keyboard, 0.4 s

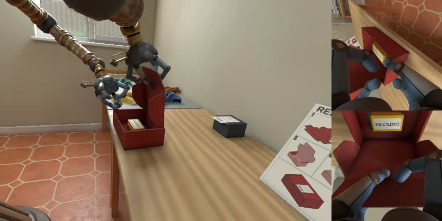R -44 157 790, 39 91 17, 30 -30 91, 17, tips 0 -1 179, 35 0 132, -1 35 132, -36 1 132. L -211 289 856, 52 57 -64, -80 58 -13, 14, tips 0 -1 178, 34 0 132, 0 -34 132, -34 0 132. Base. Camera 380, 3 31 95, 99 -10 0

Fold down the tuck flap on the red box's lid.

R> a10 f14 s5 i11 l24 x2 L> z23 thumb 0 -2 0
